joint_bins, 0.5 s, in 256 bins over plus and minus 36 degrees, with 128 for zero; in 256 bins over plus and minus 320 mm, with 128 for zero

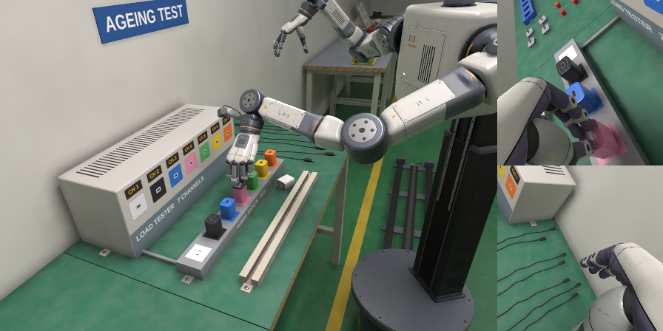R joints -27 67 69 123 84 -98 12, 356 -485 344, 0 0 -100, 100 0 0, 96, tips 15 -12 123, 21 106 124, 4 106 125, -13 107 122, -28 104 102. L joints 61 -2 -60 59 12 -106 98, 656 34 103, 0 0 -100, -57 -82 0, 7, tips 15 -35 125, 24 -58 126, 6 -58 125, -10 -40 66, -22 -39 59. Torso joints 721. Base. Camera 725 856 608, -10 -87 -49, -99 16 -7

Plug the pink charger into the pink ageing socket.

128 130 126 126 127 130 129 255 128 128 128 128 128 128 128 128 128 128 128 128 128 128 128 128 128 114 117 138 141 136 22 128 128 128 128 128 128 128 128 128 128 128 128 128 128 128 128 128 128 128
